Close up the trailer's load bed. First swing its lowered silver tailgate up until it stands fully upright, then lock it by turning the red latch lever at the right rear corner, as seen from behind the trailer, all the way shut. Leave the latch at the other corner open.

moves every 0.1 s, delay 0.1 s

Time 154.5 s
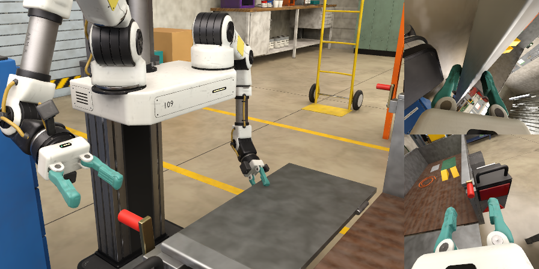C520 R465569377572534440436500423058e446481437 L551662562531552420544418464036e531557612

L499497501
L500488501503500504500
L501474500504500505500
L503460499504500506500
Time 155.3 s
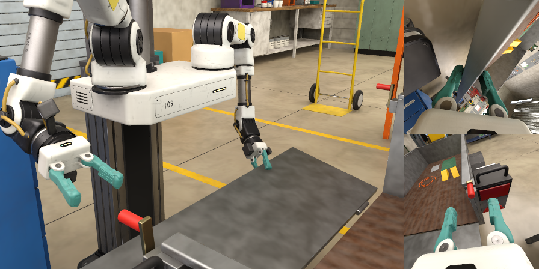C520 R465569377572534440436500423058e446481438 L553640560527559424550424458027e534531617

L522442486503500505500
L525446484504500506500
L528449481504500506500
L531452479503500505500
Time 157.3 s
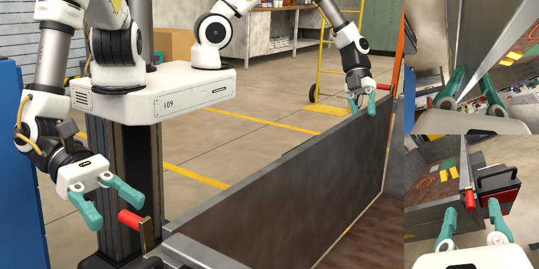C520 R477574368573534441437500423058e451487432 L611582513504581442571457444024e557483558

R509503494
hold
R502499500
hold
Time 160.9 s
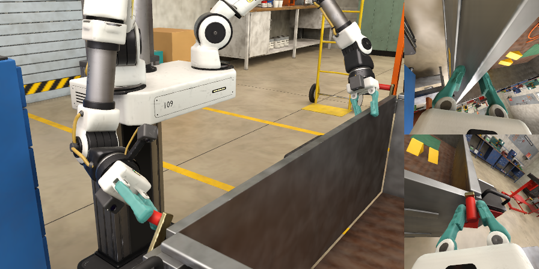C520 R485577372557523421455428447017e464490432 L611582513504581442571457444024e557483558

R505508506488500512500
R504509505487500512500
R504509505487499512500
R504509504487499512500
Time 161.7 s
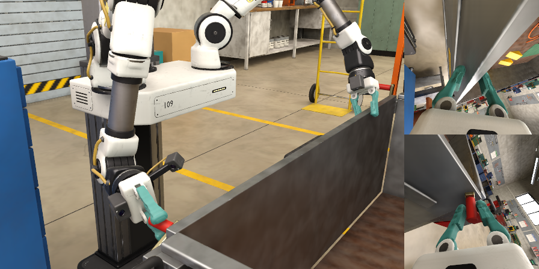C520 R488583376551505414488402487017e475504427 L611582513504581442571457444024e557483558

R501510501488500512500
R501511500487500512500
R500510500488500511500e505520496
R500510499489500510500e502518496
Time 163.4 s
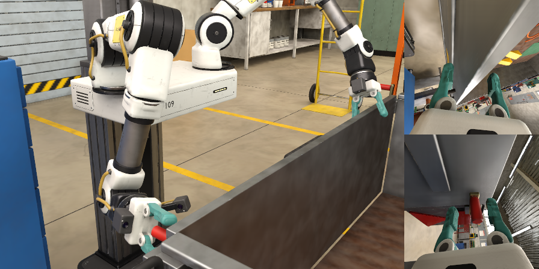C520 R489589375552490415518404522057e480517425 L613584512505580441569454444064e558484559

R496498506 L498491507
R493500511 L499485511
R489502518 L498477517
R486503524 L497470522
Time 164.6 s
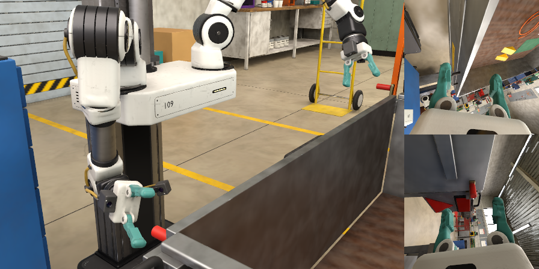C520 R478590393551491415518404521072e459518419 L611561529506580440568453444072e544473563

hold
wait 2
R498500501 L499499501
hold
hold
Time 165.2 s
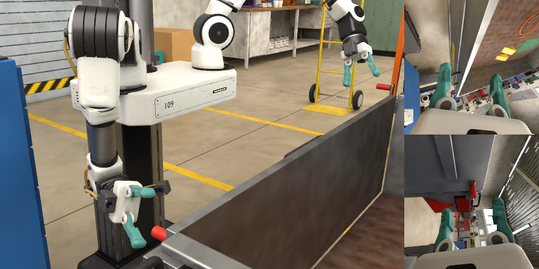C520 R478590393552491415518404521072e458518419 L611561529506580440568453444072e544473563

R500499500
hold
hold
hold
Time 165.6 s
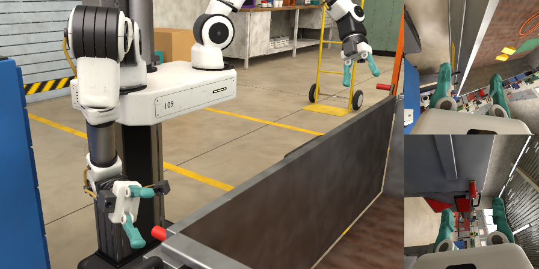C520 R478590393552491415518404521072e458518419 L610561529506580440568453444072e544473563

hold
hold
hold
hold
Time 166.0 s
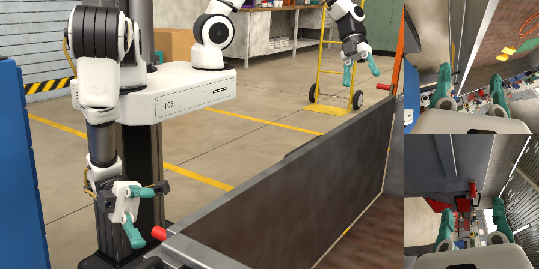C520 R478590393552491415518404521072e458518419 L610561529506580440568453444072e544473563

hold
hold
hold
hold
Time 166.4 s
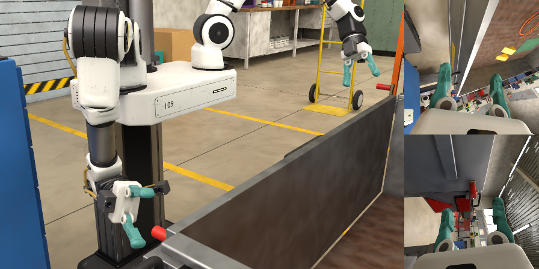C520 R478590393552491415518404521072e458518419 L610561529506580440568453444072e544473563

done
